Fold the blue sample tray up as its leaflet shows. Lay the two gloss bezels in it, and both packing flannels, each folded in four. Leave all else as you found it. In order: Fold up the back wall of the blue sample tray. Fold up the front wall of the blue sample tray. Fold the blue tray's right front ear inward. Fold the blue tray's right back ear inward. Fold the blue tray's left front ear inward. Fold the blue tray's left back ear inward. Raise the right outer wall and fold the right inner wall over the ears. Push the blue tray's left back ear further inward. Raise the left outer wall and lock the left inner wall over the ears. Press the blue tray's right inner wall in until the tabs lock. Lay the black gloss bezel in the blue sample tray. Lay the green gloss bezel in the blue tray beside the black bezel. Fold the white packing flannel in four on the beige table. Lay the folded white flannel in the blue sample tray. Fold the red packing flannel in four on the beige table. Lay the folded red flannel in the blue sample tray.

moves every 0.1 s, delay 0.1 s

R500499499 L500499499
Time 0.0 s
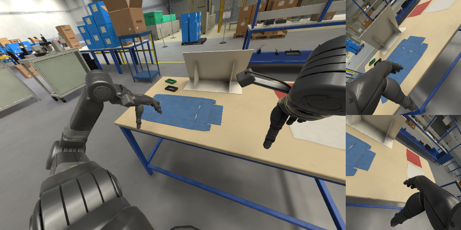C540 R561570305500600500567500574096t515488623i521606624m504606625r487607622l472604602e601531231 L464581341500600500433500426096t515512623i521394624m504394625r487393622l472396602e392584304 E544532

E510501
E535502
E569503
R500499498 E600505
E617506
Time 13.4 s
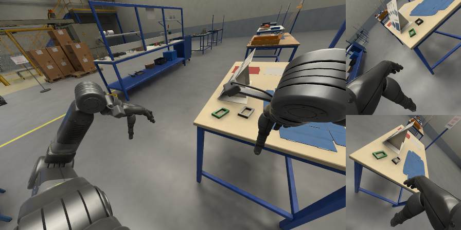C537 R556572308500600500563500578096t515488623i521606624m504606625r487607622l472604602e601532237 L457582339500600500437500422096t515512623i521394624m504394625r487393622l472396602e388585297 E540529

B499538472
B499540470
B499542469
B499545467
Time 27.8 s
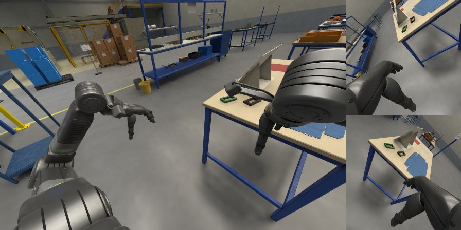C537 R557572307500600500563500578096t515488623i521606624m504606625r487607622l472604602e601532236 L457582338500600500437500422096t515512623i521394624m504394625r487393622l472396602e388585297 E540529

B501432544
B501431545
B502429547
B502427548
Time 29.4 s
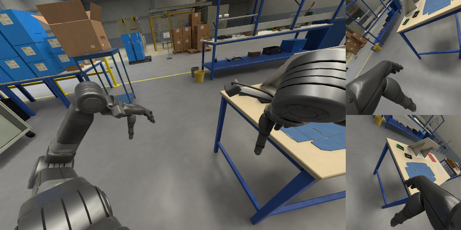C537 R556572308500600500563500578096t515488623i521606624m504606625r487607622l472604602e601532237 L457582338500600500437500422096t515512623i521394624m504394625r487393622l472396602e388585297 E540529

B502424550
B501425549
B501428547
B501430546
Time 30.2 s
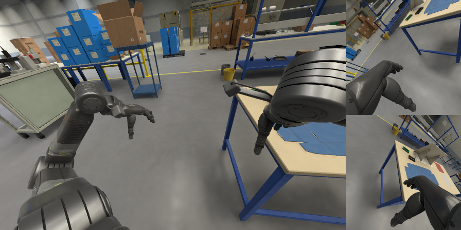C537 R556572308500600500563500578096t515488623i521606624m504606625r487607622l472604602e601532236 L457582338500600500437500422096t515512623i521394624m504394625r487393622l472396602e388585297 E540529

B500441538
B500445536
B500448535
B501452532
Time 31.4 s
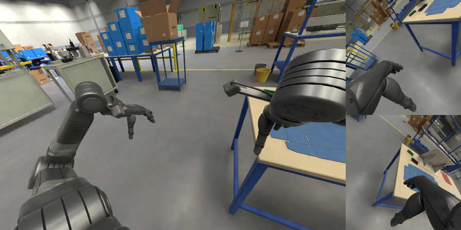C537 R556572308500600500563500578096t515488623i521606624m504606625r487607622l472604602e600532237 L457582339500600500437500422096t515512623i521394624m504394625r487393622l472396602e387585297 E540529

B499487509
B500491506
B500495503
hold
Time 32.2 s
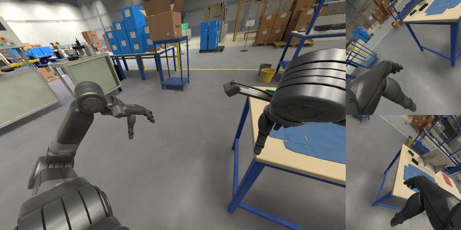C537 R556572308500600500563500578096t515488623i521606624m504606625r487607622l472604602e601532236 L457582338500600500437500422096t515512623i521394624m504394625r487393622l472396602e388585296 E540529

B501498501
B505493502
B509486505
B514478508
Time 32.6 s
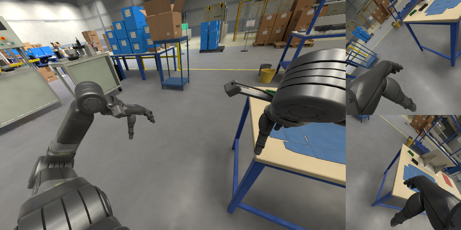C537 R557571308500600500563500578096t515488623i521606624m504606625r487607622l472604602e602532236 L457582338500600500437500422096t515512623i521394624m504394625r487393622l472396602e389585297 E540529

B519470510
B524464512
B527459514
B531453516
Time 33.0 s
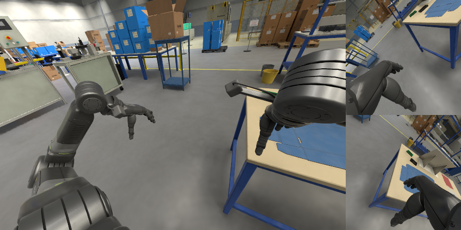C537 R557571307500600500563500578096t515488623i521606624m504606625r487607622l472604602e602532236 L457582338500600500437500422096t515512623i521394624m504394625r487393622l472396602e388585297 E540529

B534449518
B537445519
B539442520
B540440521
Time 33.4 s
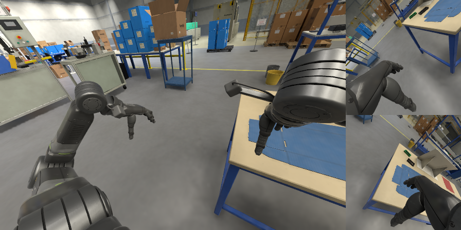C537 R557572307500600500563500578096t515488623i521606624m504606625r487607622l472604602e602532236 L457582338500600500437500422096t515512623i521394624m504394625r487393622l472396602e388585297 E540529

B541439521
B542438522
B541439521
B540441521
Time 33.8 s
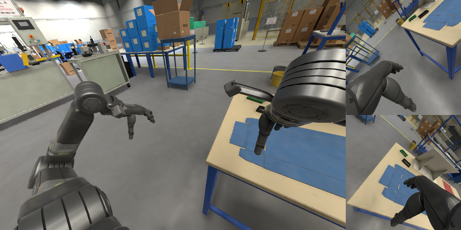C537 R556572308500600500563500578096t515488623i521606624m504606625r487607622l472604602e601532236 L457582338500600500437500422096t515512623i521394624m504394625r487393622l472396602e388585297 E540529

B538442520
B536446519
B533450517
B530455515
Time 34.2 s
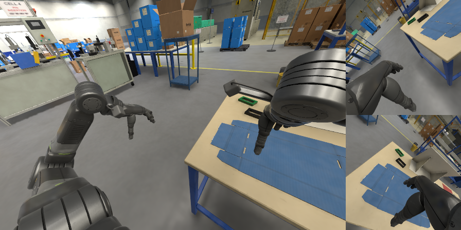C537 R556572308500600500563500578096t515488623i521606624m504606625r487607622l472604602e600532236 L457582338500600500437500422096t515512623i521394624m504394625r487393622l472396602e387585297 E540529

B526459514
B522466512
B518473509
B514480507
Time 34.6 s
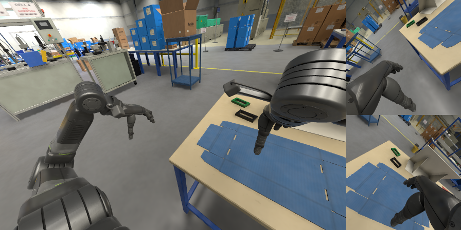C537 R556572308500600500563500578096t515488623i521606624m504606625r487607622l472604602e600532236 L456582338500600500437500422096t515512623i521394624m504394625r487393622l472396602e387585296 E540529

B509487505
B504494502
hold
hold
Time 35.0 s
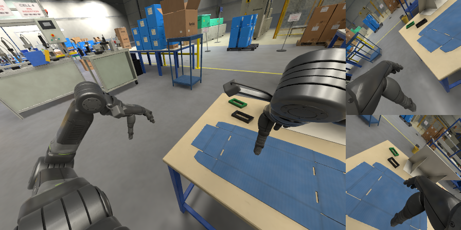C537 R556572308500600500563500578096t515488623i521606624m504606625r487607622l472604602e600532236 L456582338500600500437500422096t515512623i521394624m504394625r487393622l472396602e387585296 E540529

hold
hold
hold
hold
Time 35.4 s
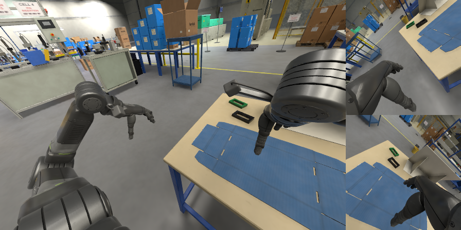C537 R556572308500600500563500578096t515488623i521606624m504606625r487607622l472604602e601532236 L457582338500600500437500422096t515512623i521394624m504394625r487393622l472396602e388585297 E540529

hold
hold
E493501
E471507
E438516
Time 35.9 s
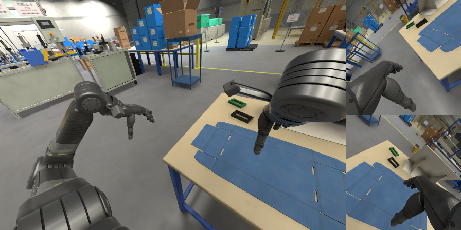C537 R555572308500600500562500579096t515488623i521606624m504606625r487607622l472604602e601532237 L455582338500600500438500421096t515512623i521394624m504394625r487393622l472396602e387585295 E539529

E406524
E384530
E380531
E396527
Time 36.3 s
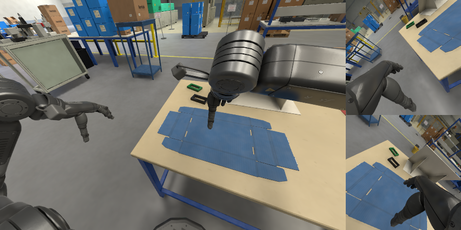C544 R522569323500600500529500596096t515488623i521606624m504606625r487607622l472604602e590529274 L418579315500600500471500404096t515512623i521394624m504394625r487393622l472396602e370582250 E518534

R501499499 E428519
hold
hold
hold
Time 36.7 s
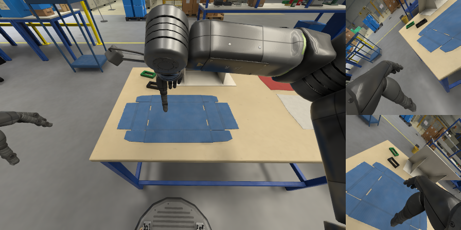C549 R493567326500600500499500600096t515488623i521606624m504606625r487607622l472604602e572527299 L396577287500600500500500400096t515512623i521394624m504394625r487393622l472396602e369580211 E501539

hold
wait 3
R501494498e499495498 L501494499e501500502
R501486497501500500500e499486495 L501486498501500500500e502496505
R501475497e499475491 L501476497e502489506
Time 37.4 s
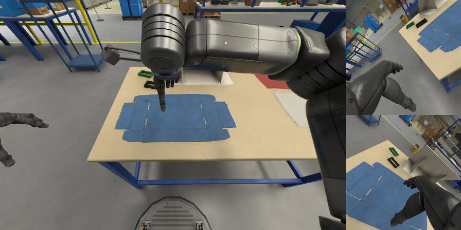C550 R492567326500600500499500600096t515488623i521606624m504606625r487607622l472604602e572527300 L396577286500600500501500400096t515512623i521394624m504394625r487393622l472396602e369580211 E500539

R501470498e499470489 L501471497e501482507
R501469499e499470489 L501469499e500477506
R501474500e499473491 L501473500e501477504
R501477500e499475492 L501476501e502478502
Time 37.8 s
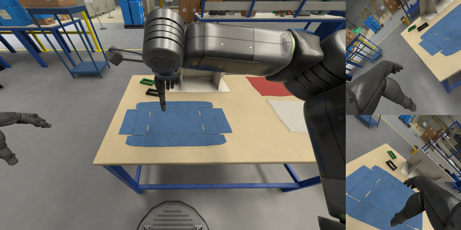C547 R492566332500600501499499600096t515488623i521606624m504606625r487607622l472604602e572526302 L395577292500600501501501400096t515512623i521394624m504394625r487393622l472396602e369584219 E500539

R501482501e499477493 L501481501e503482500
R501490501499500500500e499484495 L501489501499500500500e504490501
R501498501 Le504498502
hold
